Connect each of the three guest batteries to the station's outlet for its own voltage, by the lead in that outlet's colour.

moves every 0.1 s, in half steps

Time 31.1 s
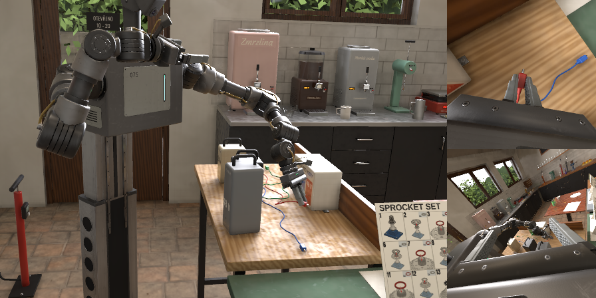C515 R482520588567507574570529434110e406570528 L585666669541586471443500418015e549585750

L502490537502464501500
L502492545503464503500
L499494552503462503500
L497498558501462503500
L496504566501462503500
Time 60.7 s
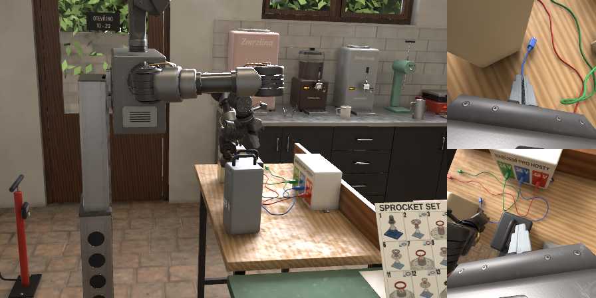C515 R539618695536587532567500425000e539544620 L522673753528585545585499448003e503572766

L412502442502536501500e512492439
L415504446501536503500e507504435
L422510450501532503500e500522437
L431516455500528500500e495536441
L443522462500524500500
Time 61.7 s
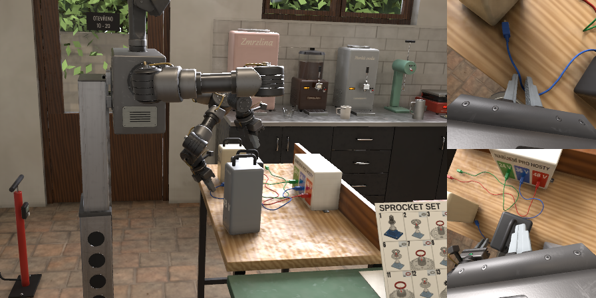C515 R539618695536587532567500425000e539544620 L495682736543585531559500420023e501584743

hold
hold
hold
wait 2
L503488510500502500500
L507476523500506500503
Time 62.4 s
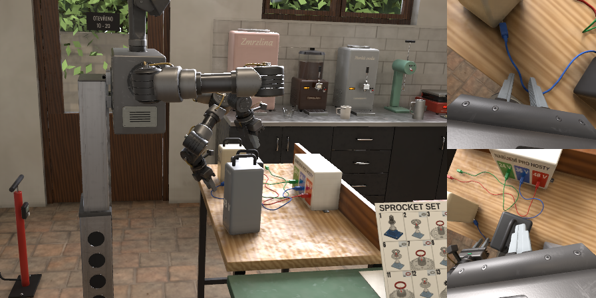C515 R539618695536587532567500425000e539544620 L496680738543585531559500419030e501583744

L514474541500510500500
L517482555500512500504
L520496566500516500500
L519510568500518500500
L515524554500514500500e473508616
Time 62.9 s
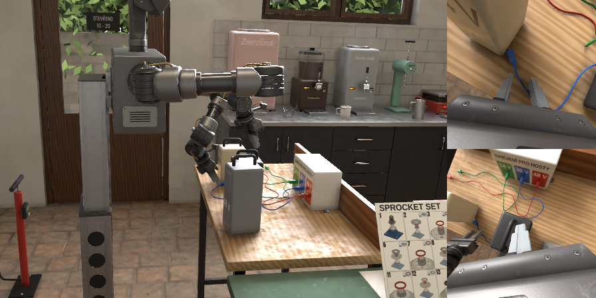C515 R539618695536587532567500425000e539544620 L501679753547585525547500412034e502576764

L512532534498508499500e466524600
L507530517e470526568
L506522506e480518535
L502512501500502500500e490510518
Le496504507
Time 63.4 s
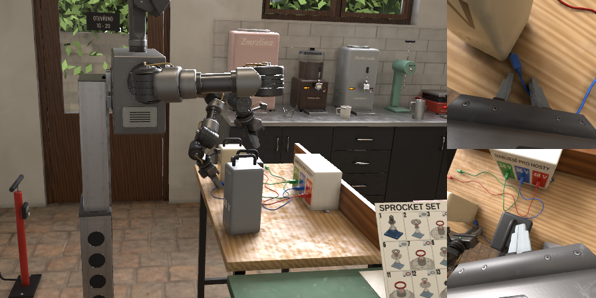C515 R539618695536587532567500425000e539544620 L502685757547585524545500411034e496581780

hold
hold
L500500500500500500466
hold
hold
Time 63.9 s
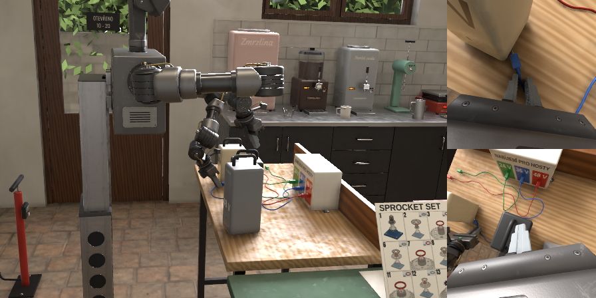C515 R539618695536587532567500425000e539544620 L502685756547585524545500411008e496582780

hold
hold
hold
hold
hold
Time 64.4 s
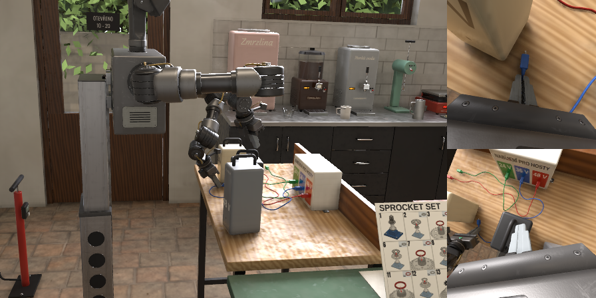C515 R539618695536587532567500425000e539544620 L502685756547585524545500411003e496582780

L504490493500502500500e497500509
L510480484500506500500e492502516
L520482473500512500500e492502516
L527490463500516500500e492508512
L529498457500516500500e493512508
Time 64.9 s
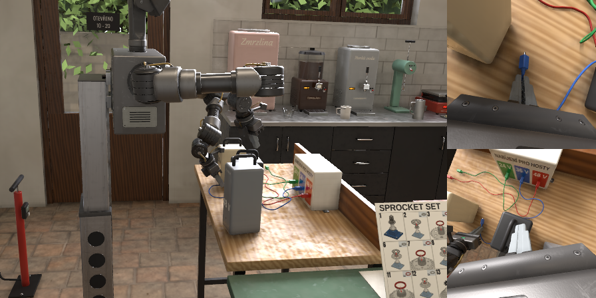C515 R539618695536587532567500425000e539544620 L507681750549585519537500407003e494582783

L529502459500516500500e491514508
L524508468498512499500e489514509
L513512479498508499526e491512508
L505510491e494508504
Le497504503
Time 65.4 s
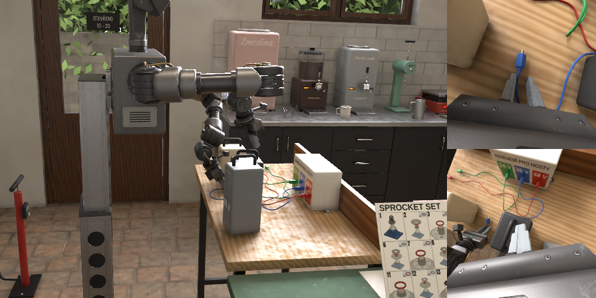C515 R539618695536587532567500425000e539544620 L511684744550585515529500404029e492586784

hold
hold
hold
hold
hold
